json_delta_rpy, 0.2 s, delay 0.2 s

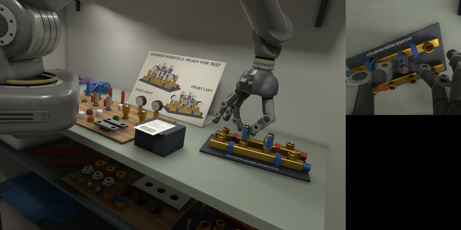R 644 -5 106, -2 2 -100, -40 92 3, 18, tips 0 -22 175, 30 95 176, 0 19 177, -30 95 176. Camera 172 -561 330, 36 88 -30, 93 -34 12

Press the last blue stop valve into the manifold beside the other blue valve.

{"arm": {"position": {"x": 0.8, "y": -0.1, "z": -4.5}, "grip": 0.02}}
